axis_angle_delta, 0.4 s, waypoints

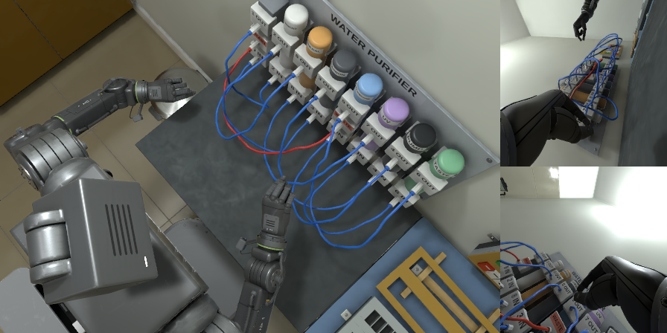R 389 -60 298, 88 35 -33, 15 46 87, 0, tips 13 32 104, 14 47 105, 6 36 62, -8 34 55, -18 33 50. L 415 331 99, 83 -28 -48, -17 69 -70, 0, tips 13 -32 105, 14 -47 105, 5 -37 62, -8 -34 55, -18 -32 50. Base. Camera 183 -177 1286, 17 19 -97, 74 -67 0

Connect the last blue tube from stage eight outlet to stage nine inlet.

right position: -5.1 -7.9 -4.6; rotation: -0.64 0.14 -0.76 4.4; thumb: 0.0 -0.1 0.0; index: 0.0 0.0 0.0; middle: 0.0 0.0 0.0; ring: 0.0 0.0 0.0; little: 0.0 0.0 -0.1
left position: -6.2 -2.6 1.4; rotation: -0.49 -0.21 0.85 5.6; thumb: 0.0 0.0 -0.1; index: 0.0 0.0 0.0; middle: 0.0 0.0 -0.1; ring: 0.0 0.0 0.0; little: -0.1 0.0 0.0
base: 0.0 0.0 0.0
